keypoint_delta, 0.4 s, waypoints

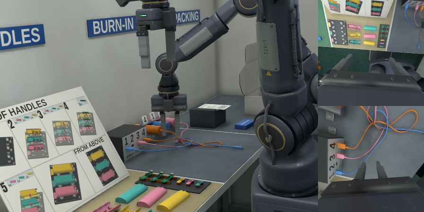R 15 404 1443, 0 100 -1, 99 0 -11, 31. L -8 128 1102, 0 100 0, 50 0 87, 110. Base. Camera 488, -1 21 98, 100 6 0

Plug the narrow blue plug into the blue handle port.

R559502513511501527490501476 L500500500
